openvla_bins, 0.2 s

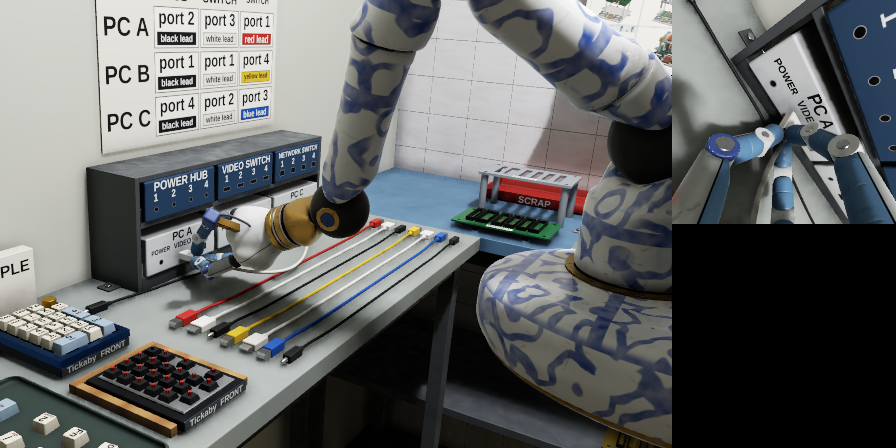R -195 47 977, -79 26 55, 26 -67 69, 5, tips 0 -9 147, 8 5 146, -11 5 148. Base. Camera 383, 6 -95 -29

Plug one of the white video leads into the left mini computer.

128 129 128 128 128 128 0 128 128 128 128 128 128 128 128 128 128 128 128
